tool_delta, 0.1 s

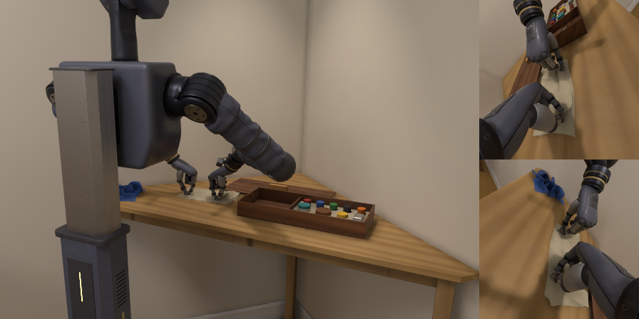R -81 529 1558, 0 100 0, -79 0 61, 0, tips 15 40 123, 17 55 124, 7 45 63, -10 43 56, -22 42 51. L -207 530 1619, -1 100 0, -100 -1 4, 0, tips 15 -40 123, 17 -54 124, 6 -45 63, -10 -43 56, -22 -42 51. Base. Camera 550, 0 24 97, 100 -1 0

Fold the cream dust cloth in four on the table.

R500500500500500500500t503517493i503484492m500500500r500500500l500500500 L500501500500500500501t502483493i502516493m500500500r500500500l501501501 B500500500
